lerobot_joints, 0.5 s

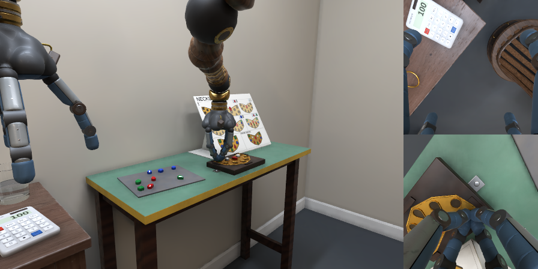R joints -23 54 93 68 -56 -74 -56, 705 -419 46, 1 -1 -100, 100 9 1, 2, tips 0 -11 180, 11 0 180, 0 11 181, -11 0 180. L joints 71 50 -105 129 49 -105 148, 468 221 222, 0 0 -100, 0 -100 0, 195, tips 0 110 179, 110 0 179, 0 -110 179, -110 0 179. Torso joints 528. Camera -3 240 323, 76 -62 -20, -63 -78 0
{"right_j1.pos": -23.0, "right_j2.pos": 53.7, "right_j3.pos": 93.1, "right_j4.pos": 67.9, "right_j5.pos": -56.3, "right_j6.pos": -74.3, "right_j7.pos": -55.7, "right_grip.pos": 1, "right_thumb_x.pos": 0.0, "right_thumb_y.pos": -11.1, "right_thumb_z.pos": 179.9, "right_index_x.pos": 11.2, "right_index_y.pos": -0.4, "right_index_z.pos": 180.3, "right_middle_x.pos": 0.1, "right_middle_y.pos": 10.7, "right_middle_z.pos": 180.6, "right_ring_x.pos": -10.9, "right_ring_y.pos": -0.2, "right_ring_z.pos": 180.2, "left_j1.pos": 71.5, "left_j2.pos": 49.5, "left_j3.pos": -105.2, "left_j4.pos": 129.0, "left_j5.pos": 49.4, "left_j6.pos": -104.8, "left_j7.pos": 147.7, "left_grip.pos": 100, "left_thumb_x.pos": 0.0, "left_thumb_y.pos": 109.7, "left_thumb_z.pos": 178.8, "left_index_x.pos": 109.8, "left_index_y.pos": 0.0, "left_index_z.pos": 178.8, "left_middle_x.pos": 0.0, "left_middle_y.pos": -109.8, "left_middle_z.pos": 178.8, "left_ring_x.pos": -109.8, "left_ring_y.pos": 0.0, "left_ring_z.pos": 178.8, "t1.pos": 527.6}

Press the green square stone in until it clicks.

{"right_j1.pos": -25.0, "right_j2.pos": 54.8, "right_j3.pos": 94.0, "right_j4.pos": 71.6, "right_j5.pos": -56.8, "right_j6.pos": -76.0, "right_j7.pos": -57.1, "right_grip.pos": 3, "right_thumb_x.pos": 0.0, "right_thumb_y.pos": -14.1, "right_thumb_z.pos": 179.9, "right_index_x.pos": 13.8, "right_index_y.pos": -0.4, "right_index_z.pos": 180.3, "right_middle_x.pos": 0.2, "right_middle_y.pos": 13.9, "right_middle_z.pos": 180.6, "right_ring_x.pos": -13.9, "right_ring_y.pos": -0.2, "right_ring_z.pos": 180.2, "left_j1.pos": 72.0, "left_j2.pos": 49.7, "left_j3.pos": -105.3, "left_j4.pos": 129.7, "left_j5.pos": 49.5, "left_j6.pos": -104.9, "left_j7.pos": 147.8, "left_grip.pos": 100, "left_thumb_x.pos": 0.0, "left_thumb_y.pos": 109.7, "left_thumb_z.pos": 178.8, "left_index_x.pos": 109.8, "left_index_y.pos": 0.0, "left_index_z.pos": 178.8, "left_middle_x.pos": 0.0, "left_middle_y.pos": -109.8, "left_middle_z.pos": 178.8, "left_ring_x.pos": -109.8, "left_ring_y.pos": 0.0, "left_ring_z.pos": 178.8, "t1.pos": 526.8}
